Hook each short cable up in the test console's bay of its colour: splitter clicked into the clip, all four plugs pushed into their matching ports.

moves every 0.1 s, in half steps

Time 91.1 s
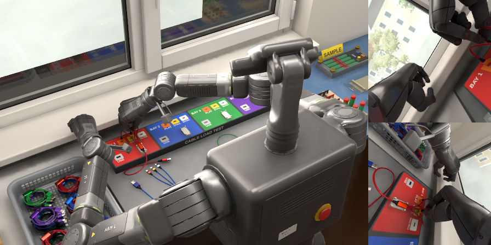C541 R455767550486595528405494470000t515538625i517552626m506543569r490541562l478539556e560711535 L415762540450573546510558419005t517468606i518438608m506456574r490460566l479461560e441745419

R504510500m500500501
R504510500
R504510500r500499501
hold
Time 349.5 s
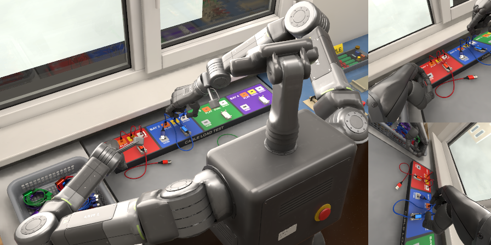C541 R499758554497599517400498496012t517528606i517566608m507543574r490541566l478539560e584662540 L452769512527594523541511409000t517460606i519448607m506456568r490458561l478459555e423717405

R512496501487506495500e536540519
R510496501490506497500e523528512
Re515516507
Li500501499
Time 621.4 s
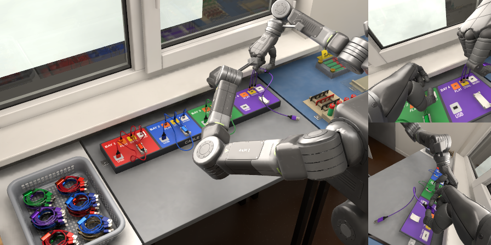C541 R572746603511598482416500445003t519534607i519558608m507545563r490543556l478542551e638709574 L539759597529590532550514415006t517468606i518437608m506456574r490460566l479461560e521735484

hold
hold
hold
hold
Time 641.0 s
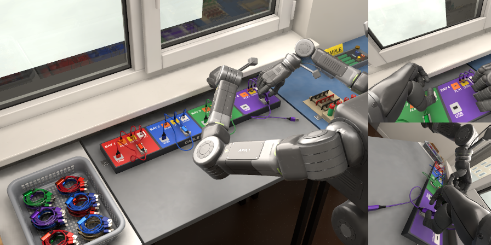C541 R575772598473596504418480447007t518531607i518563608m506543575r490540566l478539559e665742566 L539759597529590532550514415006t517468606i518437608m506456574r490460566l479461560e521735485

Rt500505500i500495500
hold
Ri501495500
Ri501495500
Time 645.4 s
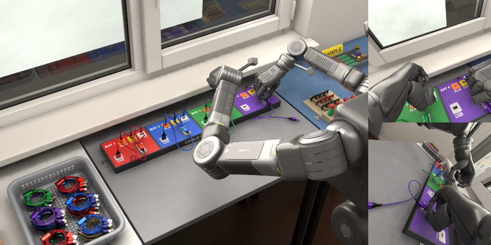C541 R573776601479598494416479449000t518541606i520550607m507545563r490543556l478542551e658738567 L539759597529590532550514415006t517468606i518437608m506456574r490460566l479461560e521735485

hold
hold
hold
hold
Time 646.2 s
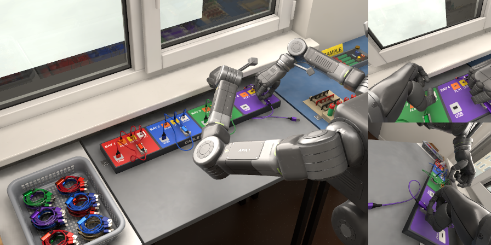C541 R573776601479598494416479449000t518541606i520550607m507545563r490543556l478542551e658738567 L539759597529590532550514415006t517468606i518437608m506456574r490460566l479461560e521735485

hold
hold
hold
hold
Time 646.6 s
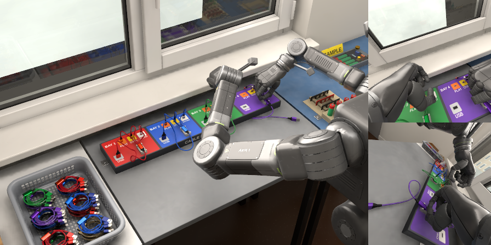C541 R573776601479598494416479449000t517541606i520550607m507545563r490543556l478542551e658738567 L539759597529590532550514415006t517468606i518437608m506456574r490460566l479461560e521735485

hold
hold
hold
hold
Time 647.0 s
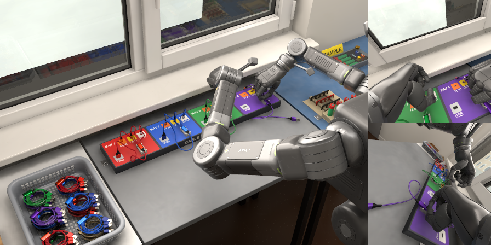C541 R573776601479598494416479449000t518541606i520550607m507545563r490543556l478542551e658738567 L539759597529590532550514415006t517468606i518437608m506456574r490460566l479461560e521735485

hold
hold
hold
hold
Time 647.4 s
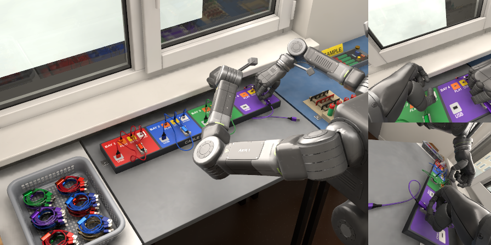C541 R573776601479598494416479449000t518541606i520550607m507545563r490543556l478542551e658738567 L539759597529590532550514415006t517468606i518437608m506456574r490460566l479461560e521735485

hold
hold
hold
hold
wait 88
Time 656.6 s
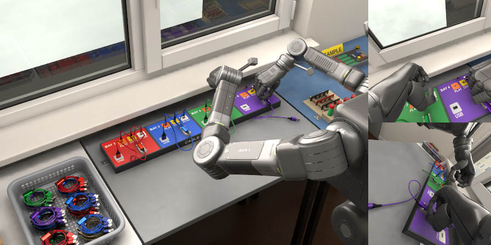C541 R573776601479598494416479449000t517541606i520550607m507545563r490543556l478542551e658738567 L539759597529590532550514415006t517468606i518437608m506456574r490460566l479461560e521735485

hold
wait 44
R502492498
R502488496500502498500t504520484i505482483m500499502r500499501l501499501
R507484489503506490500t502505495i501498495m500498507r500500504l501497503
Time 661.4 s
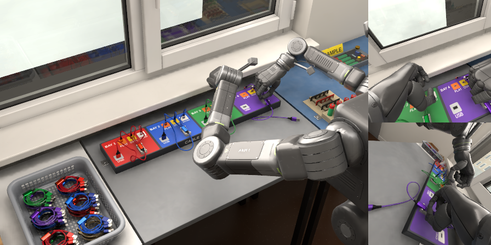C541 R574775601481598494416480450000t517541606i519550607m507544564r490543557l478541551e658738567 L539759597529590532550514415006t517468606i518437608m506456574r490460566l479461560e521735485

R510486479506512479500t500491501i498513500m500500507r500498505l501498507
R514490473506516475500t500487502i498515501m500500505r500498508l500499505
R514496475506516475500i498512502m500500506l500500503
R510500481504512482500t500493500m500499504r500499504l500500502
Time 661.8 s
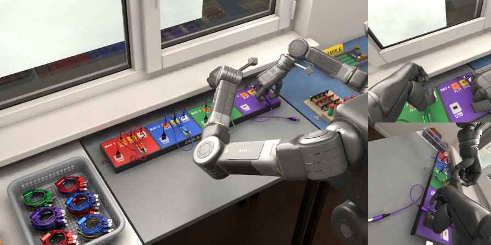C541 R577774596497600500409497459010t518530607i518565608m507543572r490540565l478539557e662739568 L539759597529590532550514415006t517468606i518437608m506456574r490460566l479461560e521735485

R505504489503506490500t500498499m500500503r500500502
R504508496l501500502
R502512498
R502512498
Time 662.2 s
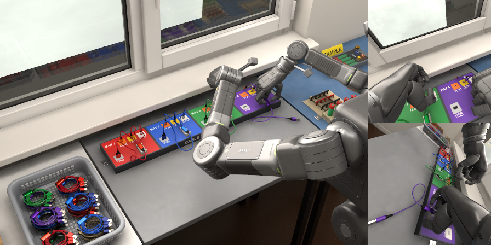C541 R577776595500600500408500460011t518529606i518565608m507544574r490540566l479539559e662739567 L539759597529590532550514415006t517468606i518437608m506456574r490460566l479461560e521735485

R500510498500500500500
hold
hold
R502500498
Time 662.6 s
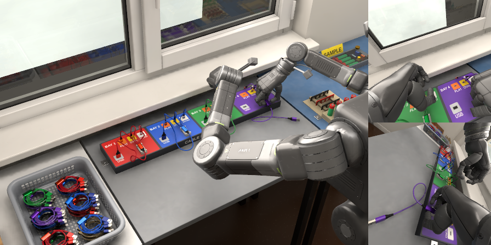C541 R577777595500600500408500460011t518529606i518565608m507544574r490540566l479539559e662740567 L539759597529590532550514415006t517468606i518437608m506456574r490460566l479461560e521735485

hold
R502498500
hold
hold
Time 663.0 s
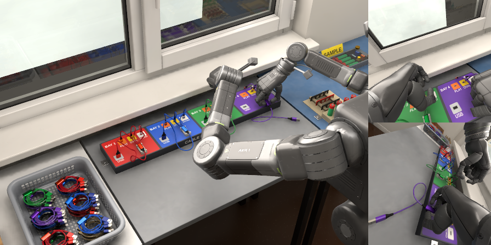C541 R577777595500600500408500460011t518529606i518565608m507544574r490540566l479539559e662740567 L539759597529590532550514415006t517468606i518437608m506456574r490460566l479461560e521735485

hold
hold
hold
hold
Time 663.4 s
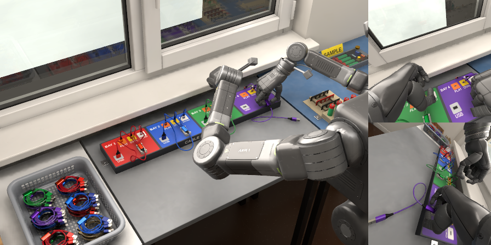C541 R577777596500600500408500460011t518529606i518565608m507544574r490540566l479539559e662740567 L539759597529590532550514415006t517468606i518437608m506456574r490460566l479461560e521735485

hold
hold
hold
hold
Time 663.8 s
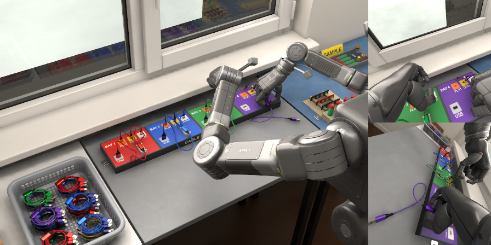C541 R577777596500600500408500460011t518529606i518565608m507544574r490540566l479539559e662740567 L539759597529590532550514415006t517468606i518437608m506456574r490460566l479461560e521735485

hold
R500500498t500502500i500498500
R500500496t500505500i500495500
R500500496
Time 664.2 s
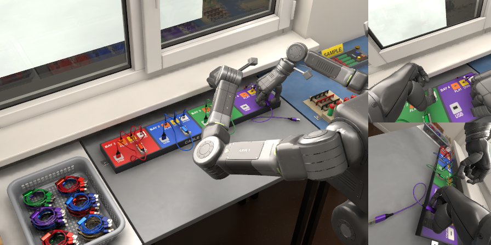C541 R577778595500600500408500460007t518531606i518562608m507544574r490540566l479539559e662740567 L539759597529590532550514415006t517468606i518437608m506456574r490460566l479461560e521735485

Ri501495500
Rt500497500i501495500
Ri501495500
Ri500495500
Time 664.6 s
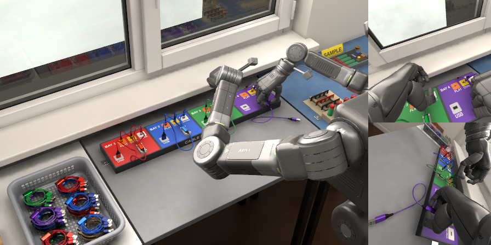C541 R577778595500600500408500460006t518530607i519557608m507544574r490540566l479539559e662740567 L539759597529590532550514415006t517468606i518437608m506456574r490460566l479461560e521735485

Rt500501499i500499499
Rt500504499i500498498m500500499r500500498l500500499
Rt500505498m500500497r500500497l500500497
Ri501496498
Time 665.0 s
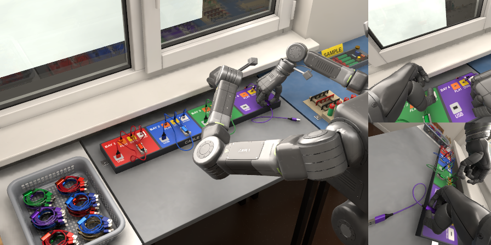C541 R577778595500600500408500460003t518532606i518557608m507544572r490540564l479539557e662740567 L539759597529590532550514415006t517468606i518437608m506456574r490460566l479461560e521735485

Rt500503499i501495498m500500497r500500497
R500498498m500500497r500500497l501501498
Rm500500497l501501498
Rm500500497r500500497l501501498
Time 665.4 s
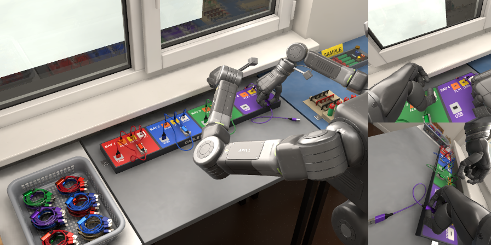C541 R577778595500600500408500460003t518533607i519557608m507544568r490540561l479540555e662740567 L539759597529590532550514415006t517468606i518437608m506456574r490460566l479461560e521735485

Rm500500497l500500498
Rm500500497r500501497l500500498
hold
Rm500501498l500501499
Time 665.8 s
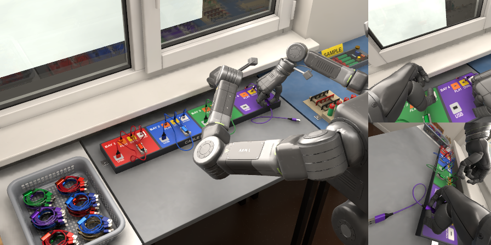C541 R577778595500600500408500460003t518533607i519557608m507544565r490541558l479540553e662740567 L539759597529590532550514415006t517468606i518437608m506456574r490460566l479461560e521735485

Rr500501498l500501499
hold
hold
hold
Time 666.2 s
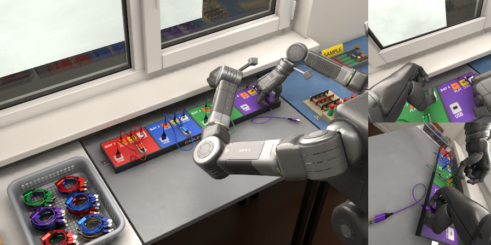C541 R577778595500600500408500460003t518533607i519557608m507545564r490542557l478541552e662740567 L539759597529590532550514415006t517468606i518437608m506456574r490460566l479461560e521735485

hold
hold
hold
hold
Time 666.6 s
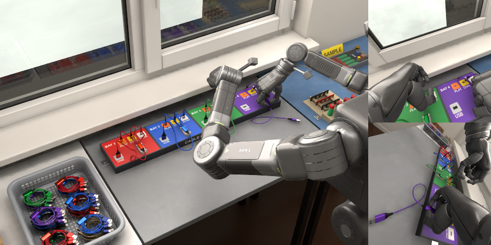C541 R577778595500600500408500460003t518533607i519557608m507545564r490542557l478541552e662740567 L539759597529590532550514415006t517468606i518437608m506456574r490460566l479461560e521735485

hold
R496488496
R489478495500498500500
R479480490500496500500
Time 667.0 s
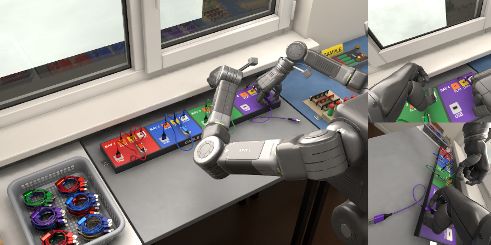C541 R576776595500600500408501460004t519531608i519555608m507545564r490542557l478541552e661739567 L539759597529590532550514415006t517468606i518437608m506456574r490460566l479461560e521735485

R468488483500494500500
R460494478500492502500t499506495m500500499r499501500
R453500474500492502500
R458506476
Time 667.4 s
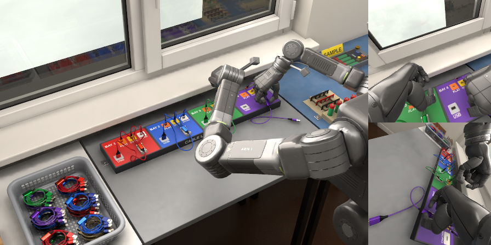C541 R574775595502600501410502457010t522524613i519552606m507545563r490542557l478541552e657738567 L541759598528591532550514414006t517468606i518437608m506456574r490460566l479461560e521735485

R500498498500502500500 B500500500
hold
L498498498
hold
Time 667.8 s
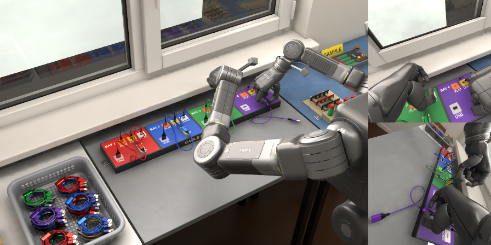C541 R575776595503600501409503458005t521528610i520552606m507545563r490543557l478541552e658738568 L539759598529590532550514415006t517468606i518437608m506456574r490460566l479461560e521735485

hold
R470510481i500501500
R453524472500498502500t497506496i499504501m500500502r500500502l500500502
R453524470t497503497i499510502m500498507r500500504l500499503
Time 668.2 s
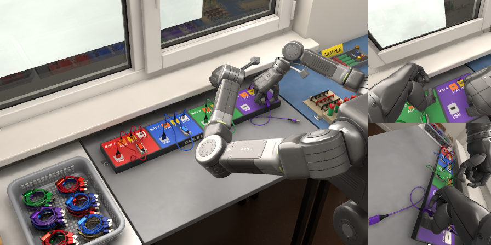C541 R574776595502600502409503459010t522525612i519554606m507545564r490542558l478541553e657738567 L541759598528591532549514414006t517468606i518437608m506456574r490460566l479461560e522735485

Rt495503496i498512502m499499507r500498508l501498506
R494500501500500498500t495512494i499503501 L492502499 B500500500
R498500502t495517492i500498500m500500505l501499504
Rt495519491m500500502r500500502
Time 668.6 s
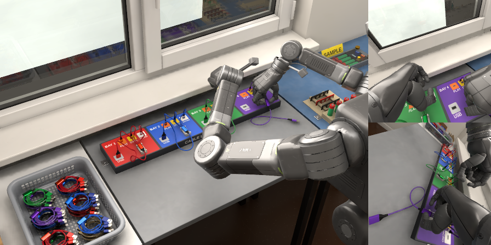C541 R574777595505600502409505459013t522524610i518560608m506543572r490541565l479539559e657737567 L540759598529590532550514414006t517468606i518437608m506456574r490460566l479461560e522735485

Rt494519490m500500502r500500501
Rt494519491m500500502l500500501
Rt494519492
R489496495t494517494
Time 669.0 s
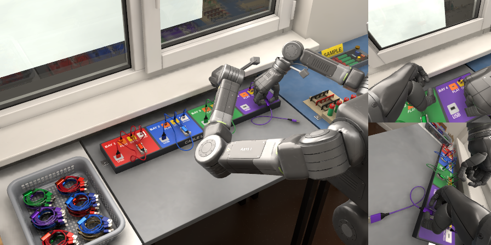C541 R575777596504600502409504459009t520527608i518559608m506543574r490541566l479539560e658738567 L541759598529590531549514414006t517468606i518437608m506456574r490460566l479461560e522735486

R489496495t494517494
R491496495
R491496495t495516493
R491496495
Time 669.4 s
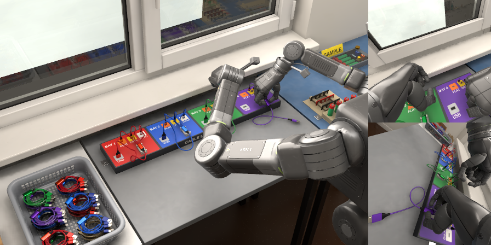C541 R576777595504600502409504459007t517530609i518559608m506543574r490541566l479539560e659738567 L541759598529590532549514414006t517468606i518437608m506456574r490460566l479461560e522735486

L498498498
hold
hold
hold
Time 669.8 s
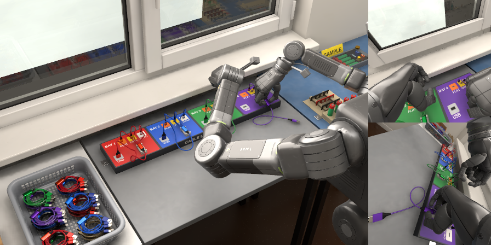C541 R576777595504600502409504459006t516530609i518559608m506543574r490541566l479539560e659738567 L541759598529590531549514414006t517468606i518437608m506456574r490460566l479461560e522735486

hold
hold
hold
Rt498514493
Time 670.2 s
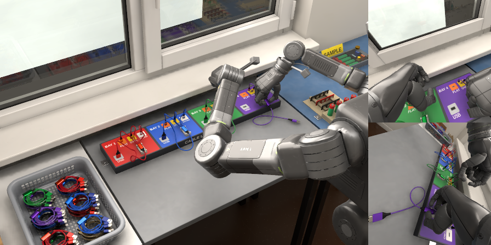C541 R576777595504600502409504459006t516531609i518559608m506543574r490541566l479539560e659738567 L541759598529590532549514414006t517468606i518437608m506456574r490460566l479461560e522735486

hold
hold
hold
hold
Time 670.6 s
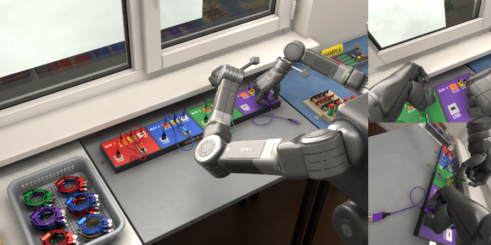C541 R576777595504600502409504459005t516531609i518559608m506543574r490541566l479539560e659738567 L541759598529590531549514414006t517468606i518437608m506456574r490460566l479461560e522735486

R498496496t498508495i499506500
R506496497500498502500t498508494
R508496497500494502500
R508496497500488502500t500505495
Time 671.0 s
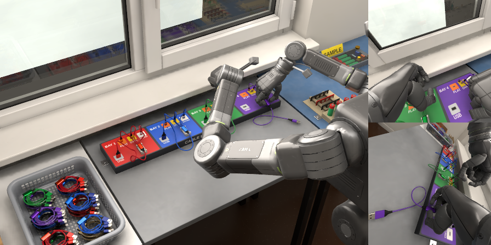C541 R577777595503600502410504457005t514534605i518565608m506543574r490541566l479539560e660739567 L540759598529590532550514414006t517468606i518437608m506456574r490460566l479461560e522735486

R504496496500486500500t501503498
R502496496500488500500t502501499
R500496498500492500500t502500500
R502498498t502499500
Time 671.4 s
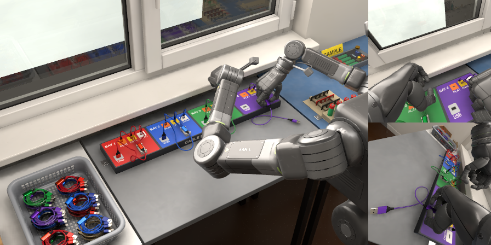C541 R578777595503600502413503450005t516535604i518565608m506543574r490541566l479539560e660738568 L540759598529590532550514414006t517468606i518437608m506456574r490460566l479461560e522735485

Rt501498500
Rt501496501
Rt500496502
hold
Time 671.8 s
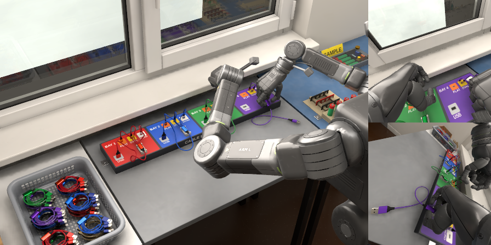C541 R578777595503600502413503450008t517531606i518565608m506543574r490541566l479539560e660738568 L540759598529590532549514414006t517468606i518437608m506456574r490460566l479461560e522735486

Rt500498501
hold
hold
R500498498509504505500
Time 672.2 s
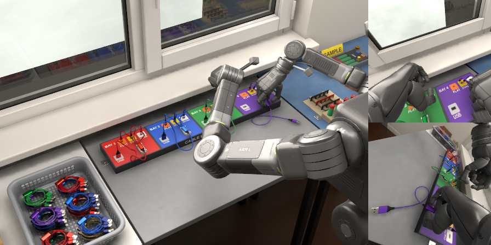C541 R578777595502600503413503450010t517530606i518565608m506543574r490541566l479539560e660738568 L540759598529590532549514414006t517468606i518437608m506456574r490460566l479461560e522735486

R500500498519508512500
R500500496524510516500
R500500496524510516500
R498500496524510516500
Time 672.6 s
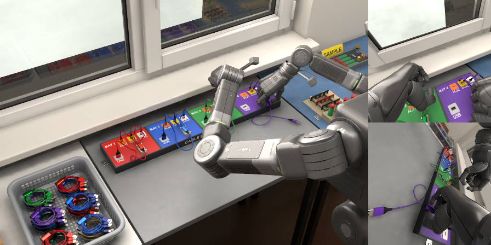C541 R577777595493598519410502457010t517529606i518565608m506543574r490541566l479539560e667743565 L540759598529590532549514414006t517468606i518437608m506456574r490460566l479461560e522735486

R498500496521508514500
R498498498513504509500
R500498498504502504500
hold
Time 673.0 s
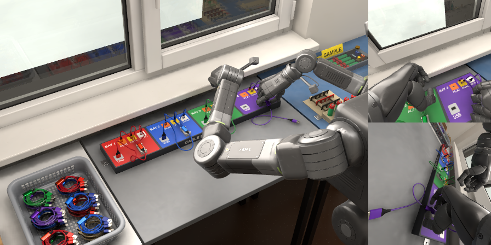C541 R577777595488596527408500460010t517529606i518565608m506543574r490541566l479539560e671746563 L540759598529590532549514414006t517468606i518437608m506456574r490460566l479461560e522735486

hold
R502498500
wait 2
R500498500
hold
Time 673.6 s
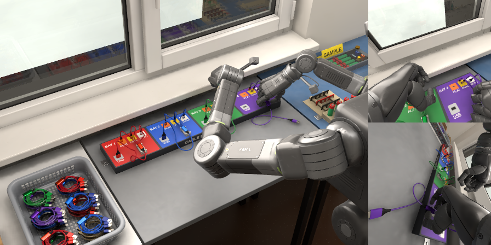C541 R577777596488596527408500460010t517529606i518565608m506543574r490541566l479539560e671746563 L540759598529590532549514414006t517468606i518437608m506456574r490460566l479461560e522735486

hold
hold
R500496496t500505500i500495500
R500494496
hold
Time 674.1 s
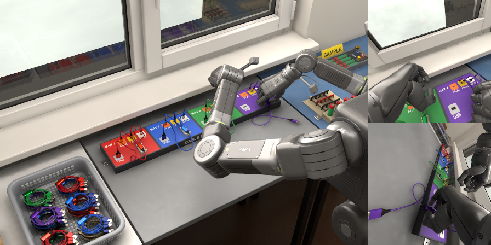C541 R577777596488596527408500460005t517532607i518561608m506543574r490541566l479539560e671746563 L540759598529590532549514414006t517468606i518437608m506456574r490460566l479461560e522735486

Rt500498500i500495500
Ri500495500
Ri500495500
Ri501495500
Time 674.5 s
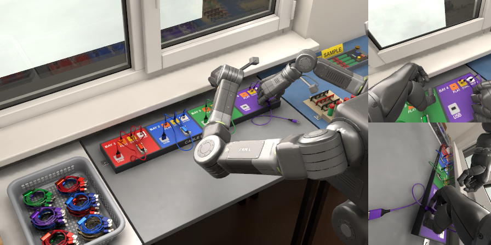C541 R577777595488596527408500460005t517530607i519556608m506543574r490541566l479539560e671746563 L540759598529590532549514414006t517468606i518437608m506456574r490460566l479461560e522735486

Ri501495500
Rt500502499i500498499
Rt501505498i501497497m500500497r500500497l501500498
hold
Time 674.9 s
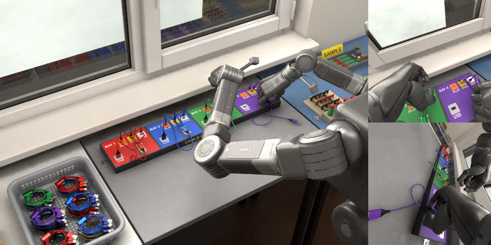C541 R577777595488596527408500460003t517531607i519555609m506543574r490541565l479539559e671746563 L540759598529590532549514414006t517468606i518437608m506456574r490460566l479461560e522735486

Rt501505498i501495497m500500497r500500497l501500497
Rm500500497r500500497l501500497
Rt499503498m500500497
Rm500500497r500500497l501500498
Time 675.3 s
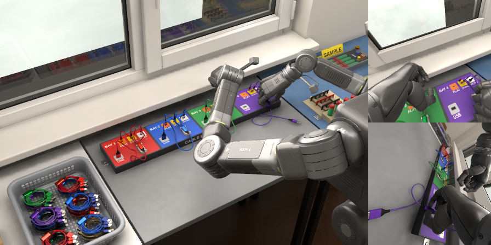C541 R577777596488596527408500460002t518533607i519556609m507543569r490540561l479539555e671746563 L540759598529590532549514414006t517468606i518437608m506456574r490460566l479461560e522735486

Rm500500497r500500497l500500498
hold
Rm500500497r500501498l500501498
R502496498
R502494496
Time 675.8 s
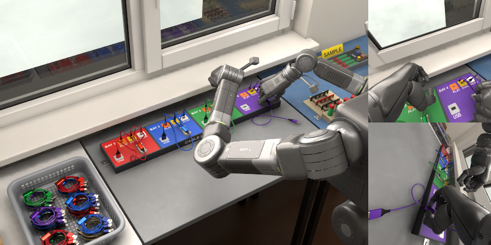C541 R577777595488596527408500460002t518533607i519556609m507543565r490541558l479540553e671746563 L540759598529590532549514414006t517468606i518437608m506456574r490460566l479461560e522735486

R502490496m500501498r500501498l500501499
R502488496
R502486498
R502486500
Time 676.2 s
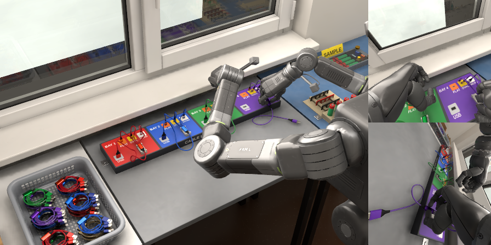C541 R577775595488596527408500460003t518533607i519556609m507544564r490542557l478541552e672745564 L540759598529590532549514414006t517468606i518437608m506456574r490460566l479461560e522735486

R502484500
R502484500
R502484500
R502486500
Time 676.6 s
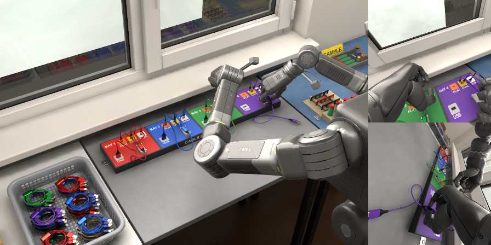C541 R577772595488596527408500460003t517533607i519556609m507544563r490542557l478541552e672744564 L540759598529590532549514414006t517468606i518437608m506456574r490460566l479461560e522735486

R502486498
R502488498
hold
hold
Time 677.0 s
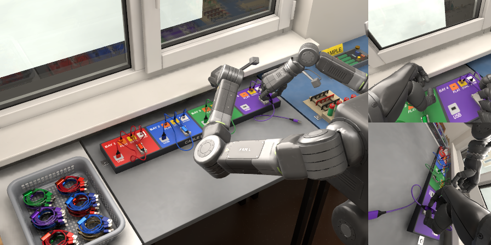C541 R578771595488596527408500460003t517533607i519556609m507544563r490542557l478541552e672744565 L540759598529590532549514414006t517468606i518437608m506456574r490460566l479461560e522735486

hold
hold
hold
hold
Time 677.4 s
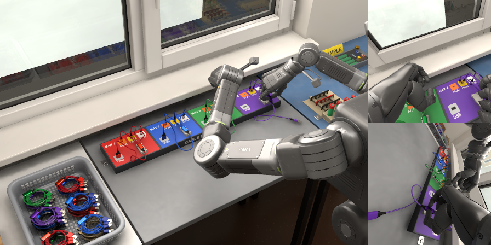C541 R578771595488596527408500460003t517533607i519556609m507544563r490542557l478541552e672744565 L540759598529590532549514414006t517468606i518437608m506456574r490460566l479461560e522735486

hold
hold
hold
hold
